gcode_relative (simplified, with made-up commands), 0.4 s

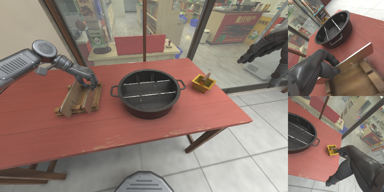R 431 -328 281, 0 0 -100, 100 0 0, 96, tips 15 -12 123, 21 106 124, 4 106 125, -13 107 122, -28 104 102. L 567 296 78, 0 0 -100, -19 98 0, 0, tips 15 -38 124, 24 -53 125, 6 -53 126, -10 -40 62, -21 -40 56. Base. Camera 180 1 436, 67 1 -74, 1 -100 0

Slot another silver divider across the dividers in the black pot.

T1 G91 G1 X-0.3 Y0.0 Z0.1
T2 G91 G1 X-0.8 Y-2.5 Z70.0
T2 M100 (thumb) -0.7 1.3 0.8
T2 M100 (index) -0.2 1.1 -0.7
T2 M100 (middle) -0.4 1.0 -0.4
T2 M100 (ring) 0.1 -0.9 -3.5
T2 M100 (little) -0.7 -0.3 -3.0
